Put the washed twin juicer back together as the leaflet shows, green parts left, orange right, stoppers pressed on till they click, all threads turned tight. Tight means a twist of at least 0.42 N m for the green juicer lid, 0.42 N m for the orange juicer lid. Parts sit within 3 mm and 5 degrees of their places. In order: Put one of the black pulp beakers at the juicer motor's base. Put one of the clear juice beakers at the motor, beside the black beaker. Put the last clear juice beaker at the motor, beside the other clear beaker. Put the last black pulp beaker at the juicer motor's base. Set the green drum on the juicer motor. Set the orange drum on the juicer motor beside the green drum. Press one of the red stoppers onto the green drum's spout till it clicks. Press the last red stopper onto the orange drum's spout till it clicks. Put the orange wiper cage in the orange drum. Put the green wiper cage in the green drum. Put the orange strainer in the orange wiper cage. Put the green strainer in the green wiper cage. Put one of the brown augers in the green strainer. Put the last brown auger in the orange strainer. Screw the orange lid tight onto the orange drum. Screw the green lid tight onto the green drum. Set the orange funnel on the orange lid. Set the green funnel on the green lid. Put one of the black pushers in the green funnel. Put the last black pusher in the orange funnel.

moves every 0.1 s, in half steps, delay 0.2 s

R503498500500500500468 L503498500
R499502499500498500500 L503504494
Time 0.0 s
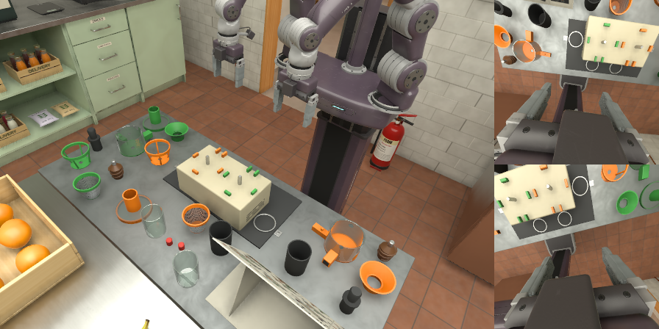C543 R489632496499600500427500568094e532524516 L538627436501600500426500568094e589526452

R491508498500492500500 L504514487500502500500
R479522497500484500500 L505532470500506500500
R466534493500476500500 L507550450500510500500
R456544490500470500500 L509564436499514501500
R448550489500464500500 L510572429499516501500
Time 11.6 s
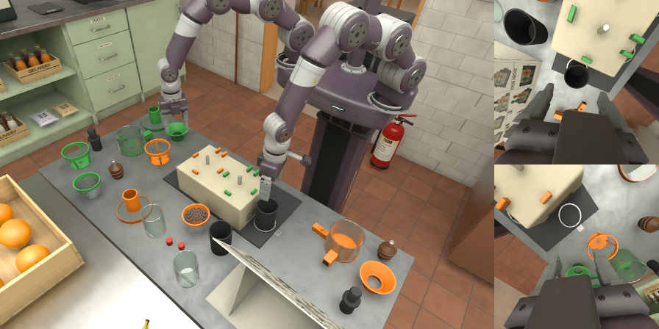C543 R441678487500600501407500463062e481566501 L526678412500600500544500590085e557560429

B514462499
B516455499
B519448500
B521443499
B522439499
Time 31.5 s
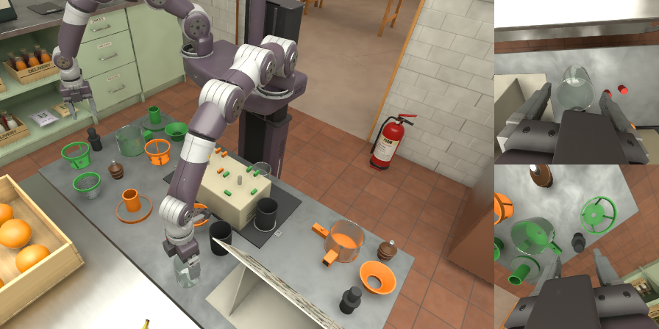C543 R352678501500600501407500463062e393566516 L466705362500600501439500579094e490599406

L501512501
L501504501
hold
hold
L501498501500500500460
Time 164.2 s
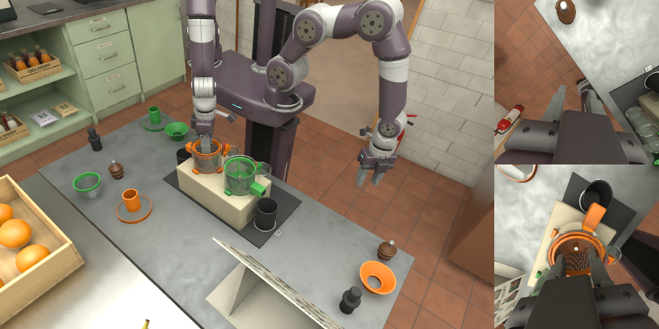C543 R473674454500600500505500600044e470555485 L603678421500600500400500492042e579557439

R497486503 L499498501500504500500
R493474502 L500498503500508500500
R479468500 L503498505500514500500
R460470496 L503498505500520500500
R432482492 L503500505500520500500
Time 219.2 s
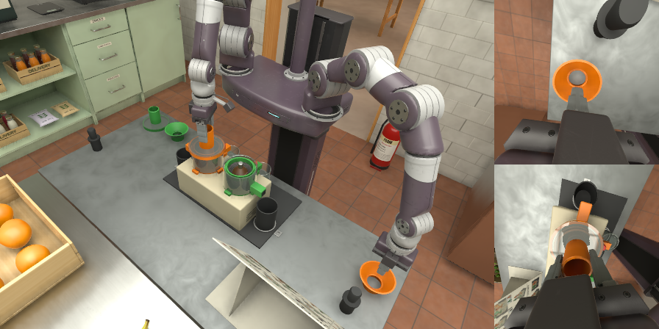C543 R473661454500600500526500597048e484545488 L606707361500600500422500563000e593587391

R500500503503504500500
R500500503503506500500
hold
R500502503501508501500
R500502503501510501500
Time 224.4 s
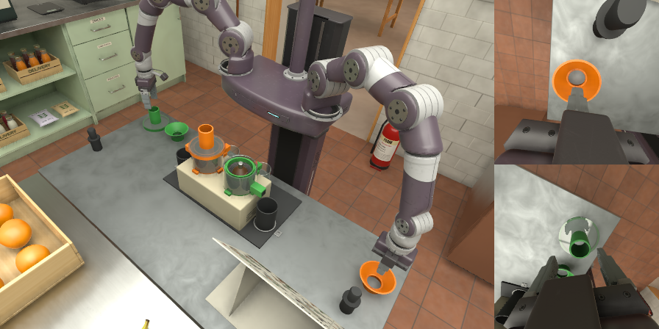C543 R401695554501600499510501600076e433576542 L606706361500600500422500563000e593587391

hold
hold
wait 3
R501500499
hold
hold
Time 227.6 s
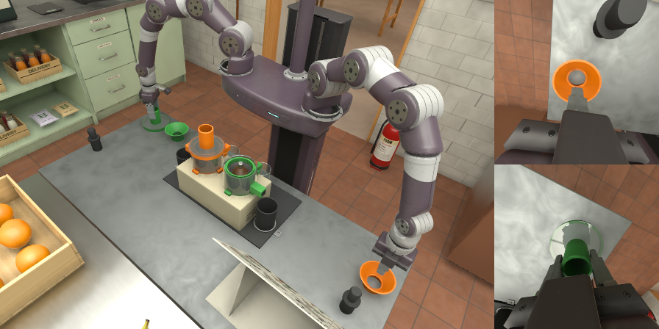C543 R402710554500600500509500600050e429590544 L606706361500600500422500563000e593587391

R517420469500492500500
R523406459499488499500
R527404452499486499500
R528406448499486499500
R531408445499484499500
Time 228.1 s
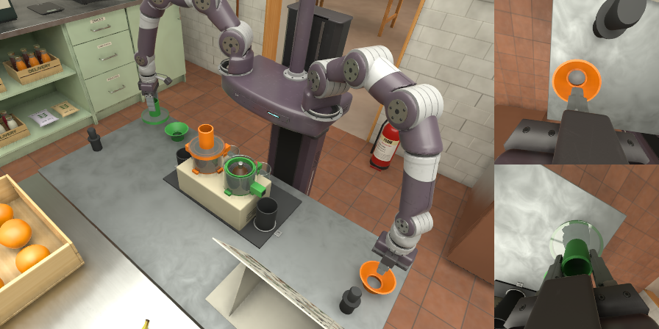C543 R405694548499600501503499600050e434574539 L606706361500600500422500563000e593587391

R532408443500482497500
R535410440500482497500
R538414437499482499500
R539416436499482499500
R543420434497480497500
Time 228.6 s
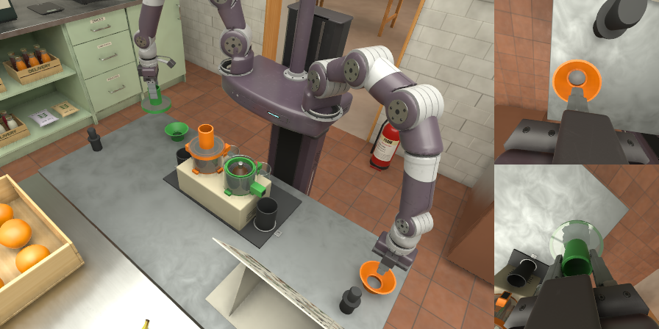C543 R413669533499600501488499599050e449552528 L606706361500600500422500563000e593587391

R545424433497478497500
R547428430499478499500
R550432427499478499500
R556440424497476497500
R558448421497474497500
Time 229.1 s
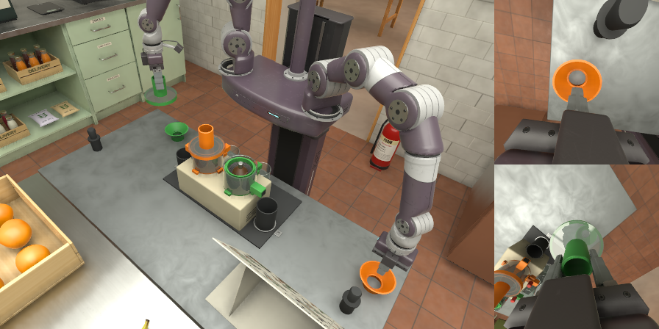C543 R425648515499600501470499596050e469538519 L606707361500600500422500563000e593587391

R562460416500472497500
R565472416500472497500
R566484414497472497500
R571494413497472497500
R572500414497472497500
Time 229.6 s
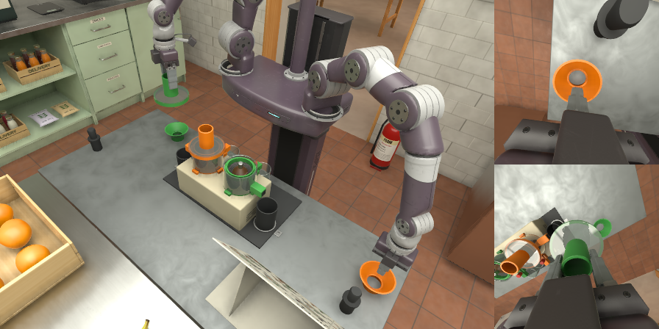C543 R441636493499600502449498586050e486533516 L606707361500600500422500563000e593587391

R575500417497472497500
R577500418497472497500
R578500420497472497500
R578500420497472497500
R580500421498472496500
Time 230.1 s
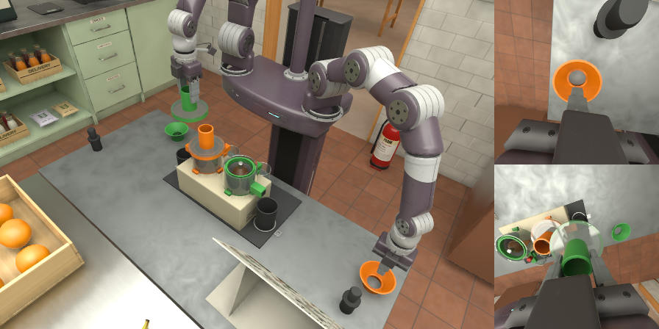C543 R461636470498600502428498570050e489533512 L606707361500600500422500563000e593587391

R581500422498470496500
R582500424497470497500
R583500426497472497500
R583506429497474497500
R576528437497476497500
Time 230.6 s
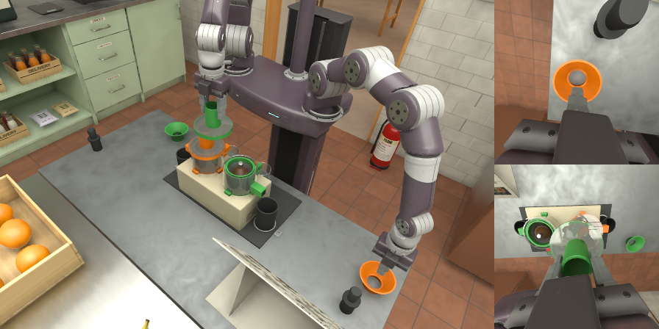C543 R482636448499600501413499548050e492535500 L606707361500600500422500563000e593587391

R565552449499480499500
R546568464499484499500
R531574477499490499500
R516558488497494497500
R508538497
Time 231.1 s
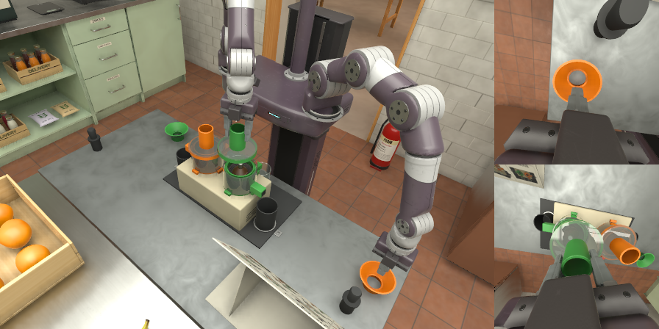C543 R500646433499600501405499530050e498542483 L606707361500600500422500563000e593587391

R501520501
R500508503
hold
hold
hold
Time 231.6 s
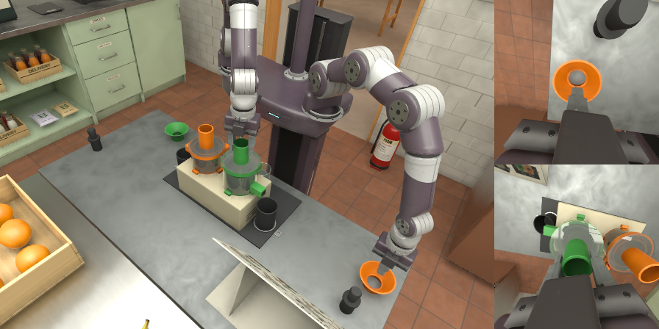C543 R502656431500600500404500527050e499547477 L606707361500600500422500563000e593587391

hold
hold
R499498504
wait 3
R499500501
R499504501
R496508502
R496508502
R499508501
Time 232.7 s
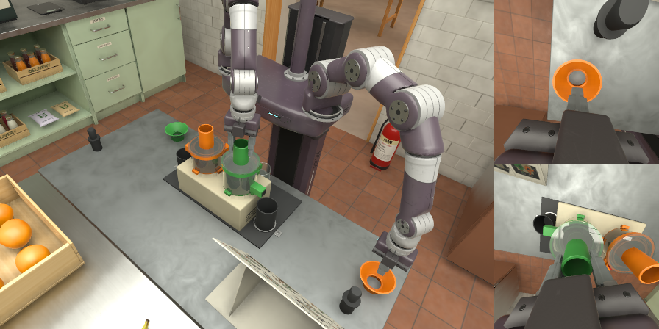C543 R502656431500600500404500527050e499548477 L606707361500600500422500563000e593587391

R500510503
R500510503
R500510503
R500508503
R499508504
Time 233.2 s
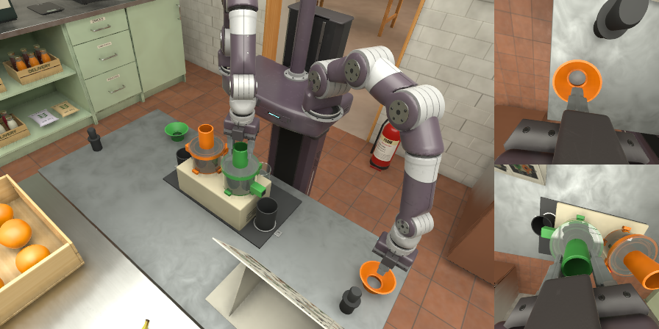C543 R502660430500600500404500527050e499549475 L606707361500600500422500563000e593587391

hold
R500498503
hold
hold
hold
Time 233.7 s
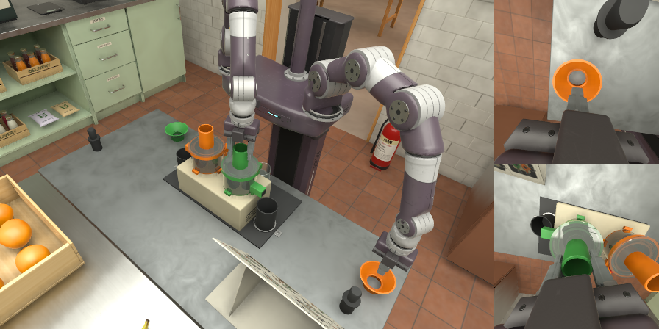C543 R502660430500600500404500528050e499550474 L606707361500600500422500563000e593587391

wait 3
R500500503
hold
hold
R500500503500514500500
R500500503500530500500
R499502504499552501500
R499502504500570503500
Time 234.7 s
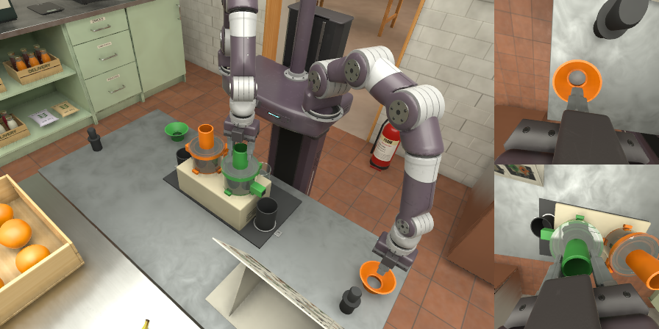C543 R502660430500600500406500534050e499550474 L606707361500600500422500563000e593587391

R499502504501586501500
R499502504501592501500
R499502504501592501500
R499502504501588501500
R499502504501576501500
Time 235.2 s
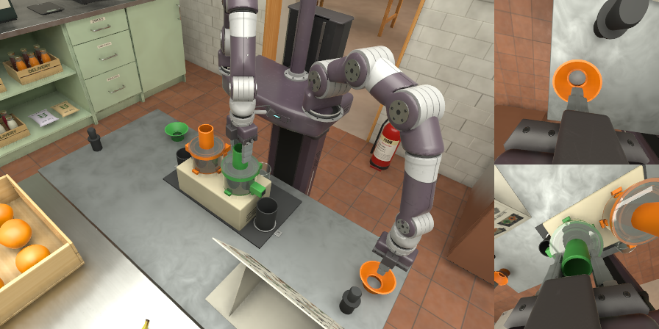C543 R502661430501600500452501588050e499550474 L606707361500600500422500563000e593587391

R499502504501562501500
R499502504501548501500
R499502504501536501500
R499502504501526501500
R499502504501520501500
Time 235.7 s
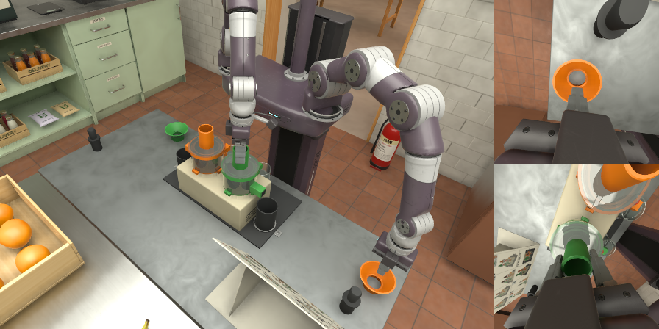C543 R502661430501600499509501600050e499550474 L606707361500600500422500563000e593587391

R499502504501516501500
R499502504501512501500
R499502504501510501500
hold
R499502504503506500500
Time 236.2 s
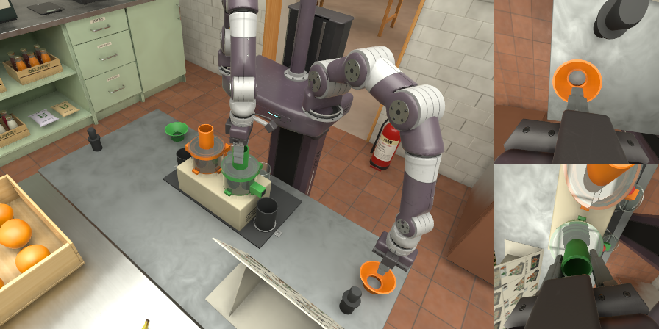C543 R502661430500600499523501597050e499550474 L606707361500600500422500563000e593587391

hold
R499502504503504500500
R499502504503504500500
R499502504503506500500
hold
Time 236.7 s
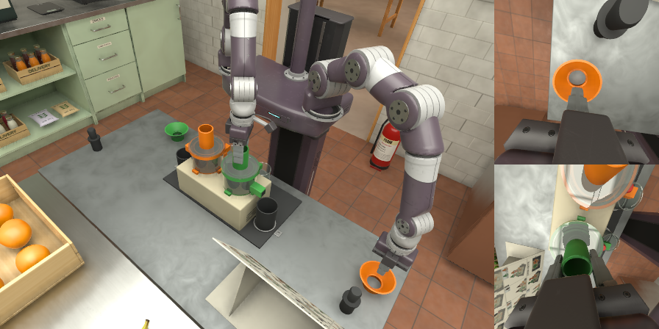C543 R502661430500600499526501597050e499550474 L606707361500600500422500563000e593587391

R499502504503504500500
R499502504503506500500
hold
R499502504503504500500
R499502504503506500500
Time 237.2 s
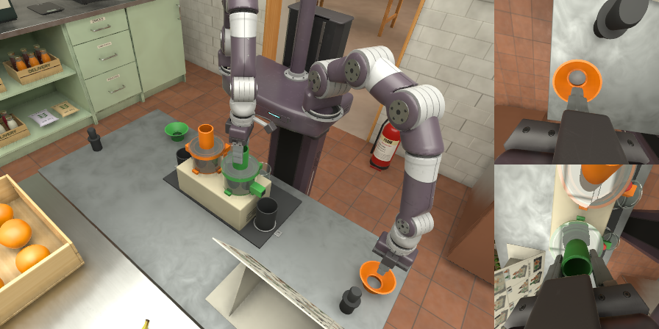C543 R502661430500600499529501596050e499550474 L606707361500600500422500563000e593587391

R499502504503510500500
R499502504503512500500
R499500504501512501500
hold
R497500506503506500500
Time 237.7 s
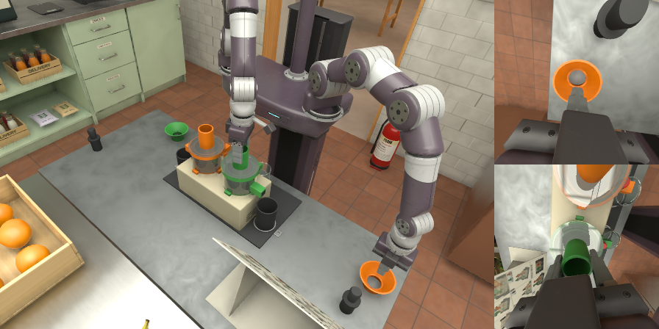C543 R502661430500600499534501594050e499550474 L606707361500600500422500563000e593587391

hold
R497500506501506499500
hold
R499500504501506501500
R499500504501508501500
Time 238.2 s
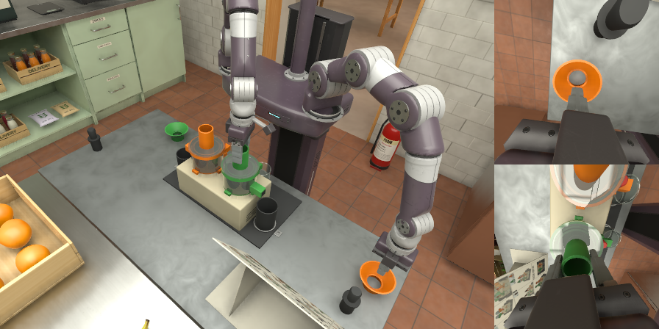C543 R502661430500600499537500593050e499550474 L606707361500600500422500563000e593587391

R499500504501510501500
R499500504501512499500
R499500504501512499500
R497500506500510500500
R497500506500508500500
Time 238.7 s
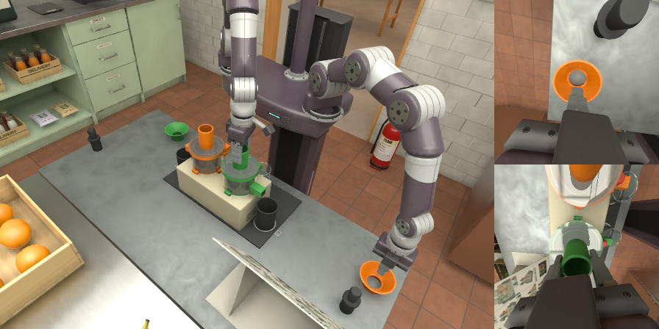C543 R502661430500600500541500591050e499550474 L606707361500600500422500563000e593587391

R497500506500508500500
hold
R499502504500508500500
hold
hold
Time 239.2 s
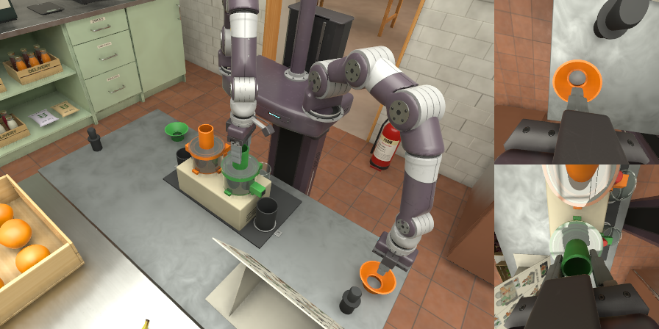C543 R502661430500600500544500590050e499550474 L606707361500600500422500563000e593587391

R500498503500500500500
hold
hold
hold
R499498501500498500517
hold
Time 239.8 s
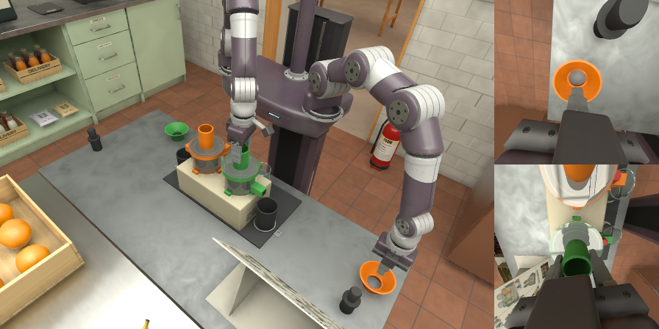C543 R502661430499600500546500589049e499550474 L606707361500600500422500563000e593587391

hold
hold
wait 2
L496510499
L493526496
L493546496
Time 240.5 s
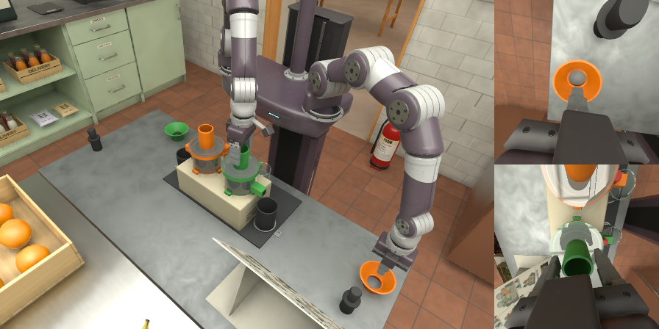C543 R502661430499600501545500589066e499550474 L606707361500600500422500563000e593587391

L497556497
L500550500
L500534503
L500516503
L500506503499500499519
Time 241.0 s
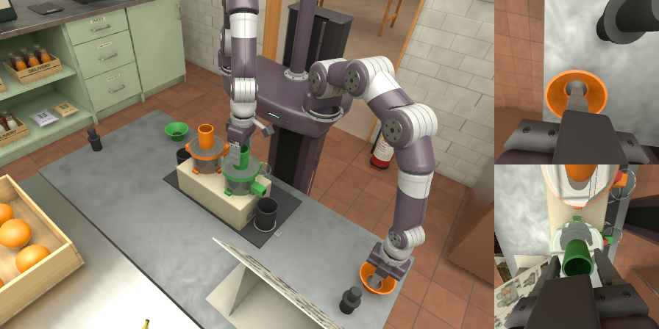C543 R502661430499600500545500589066e499550474 L605718360500600501422499563000e593598388

hold
L500500503
hold
hold
R499486504499504499500 L496486502
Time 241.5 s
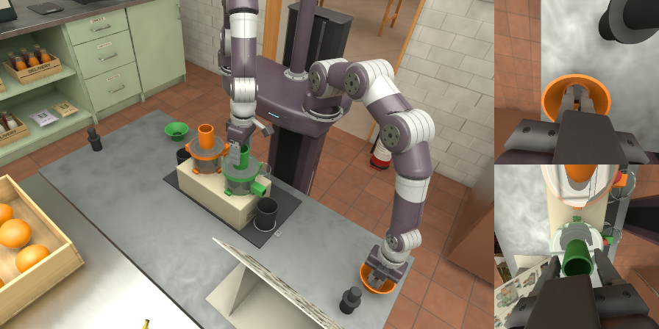C543 R502661430499600500545500589066e499550474 L605721360501600500422500563014e593601388

R499472504 L492468500
R496452507 L484438499
R492440512500500500460 L479414500
R476454524500498500460 L472398501
R457478539501494499460 L466392502501500501500
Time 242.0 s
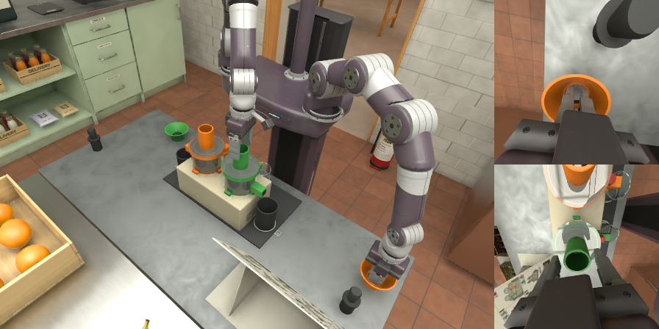C543 R501654431500600500547500588066e499547477 L603712359501600500422501563014e592594389

R438494557501490499474 L459390501
R427498569500488500500 L455394502
R422500578500486500500 L448396507
R423500582501486501500 L440404513
R425500583501486501500 L426418519
